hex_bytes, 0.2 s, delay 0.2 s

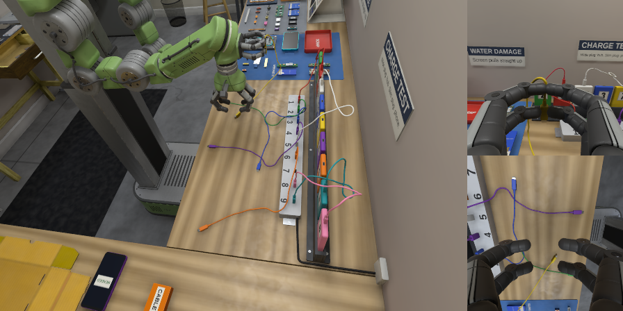R -78 600 666, 0 100 0, -98 0 17, 36, tips 18 -26 130, 18 26 131, -18 26 130, -18 -26 131. L 49 541 929, 98 -3 -17, -17 0 -98, 0, tips 18 6 131, 18 -5 131, -18 -13 129, -18 11 130. Base. Camera 756, -11 78 61, 99 14 0

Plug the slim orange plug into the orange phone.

7E88007FB800809800B668008008008008008008008008008008008007FE7E6800800800800FFF800800800800800800800800800800800800800708801
